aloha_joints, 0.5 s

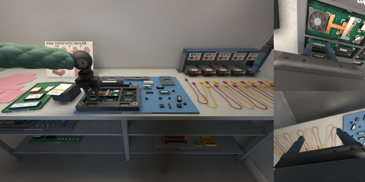R joints 6 110 16 119 -62 98 -148, 525 -511 1104, 0 0 -100, 0 100 0, 110. L joints 126 55 -123 125 -75 77 62, 623 249 899, 1 0 -100, 0 -100 0, 40. Torso joints 479. Head 0 33. Camera 147 -2 1257, 83 0 -56, 0 -100 0
[2.202, 0.956, -2.145, 2.175, -1.312, 1.339, 1.086, 0.36, 0.103, 1.923, 0.273, 2.072, -1.077, 1.711, -2.575, 1.00, 0.479, 0.001, 0.584]

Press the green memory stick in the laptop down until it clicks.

[2.218, 0.960, -2.162, 2.198, -1.310, 1.332, 1.099, 0.36, 0.104, 1.924, 0.274, 2.072, -1.076, 1.712, -2.575, 1.00, 0.478, 0.001, 0.584]
